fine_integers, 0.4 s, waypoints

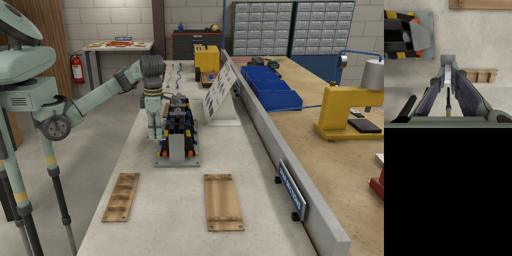R 657 -130 186, 0 -1 -100, 0 -100 1, 11. Base. Camera 784 -1103 643, 1 91 -41, 100 -1 -1
65738,-13004,18634,31344,-3,-49,1092,0,0,0

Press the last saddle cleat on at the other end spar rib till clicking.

70354,-4497,21413,31405,4,-9,0,14,-25,0
